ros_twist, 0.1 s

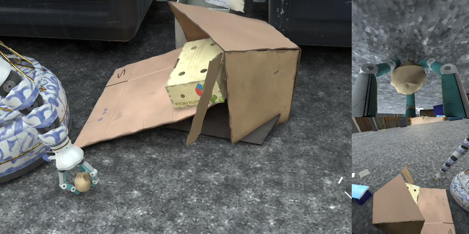R 385 -307 37, 33 -14 -93, 77 62 17, 46, tips 0 -32 145, 26 15 144, -27 16 145. Camera 654 -1268 1034, 2 79 -62, 100 -5 -3

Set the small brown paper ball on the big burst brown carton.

twist: {linear: {x: 0.018, y: 0.052, z: 0.159}, angular: {x: -0.03, y: -0.09, z: 0.43}}
gripper: {position: 0.031}
thumb: {thumb_x: 0.000, thumb_y: -0.015, thumb_z: 0.007}
index: {index_x: 0.022, index_y: 0.019, index_z: 0.007}
middle: {middle_x: -0.026, middle_y: 0.002, middle_z: 0.007}
